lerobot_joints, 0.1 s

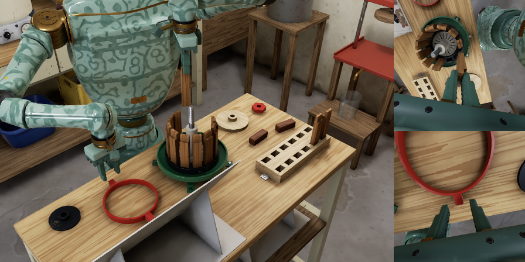R joints 73 42 -79 107 -145 110 8, 455 -181 58, 0 0 -100, 35 -94 0, 38. L joints 122 31 -88 113 154 -117 23, 388 97 321, 0 0 -100, -99 17 0, 9. Torso joints 315. Base. Camera 1391 -283 921, -73 30 -61, 39 92 -1
{"right_j1.pos": 73.4, "right_j2.pos": 41.5, "right_j3.pos": -78.6, "right_j4.pos": 107.2, "right_j5.pos": -144.6, "right_j6.pos": 110.0, "right_j7.pos": 7.9, "right_grip.pos": 34, "left_j1.pos": 122.4, "left_j2.pos": 31.2, "left_j3.pos": -88.0, "left_j4.pos": 112.7, "left_j5.pos": 154.1, "left_j6.pos": -116.8, "left_j7.pos": 22.6, "left_grip.pos": 8, "t1.pos": 314.7, "forward.pos": 0.0, "left.pos": 0.0, "turn_left.pos": 0.0}

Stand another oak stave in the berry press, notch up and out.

{"right_j1.pos": 73.4, "right_j2.pos": 41.5, "right_j3.pos": -78.6, "right_j4.pos": 107.2, "right_j5.pos": -144.6, "right_j6.pos": 110.0, "right_j7.pos": 7.8, "right_grip.pos": 34, "left_j1.pos": 121.0, "left_j2.pos": 31.3, "left_j3.pos": -88.1, "left_j4.pos": 113.4, "left_j5.pos": 152.3, "left_j6.pos": -116.0, "left_j7.pos": 22.5, "left_grip.pos": 0, "t1.pos": 314.7, "forward.pos": -0.2, "left.pos": 0.1, "turn_left.pos": 0.0}
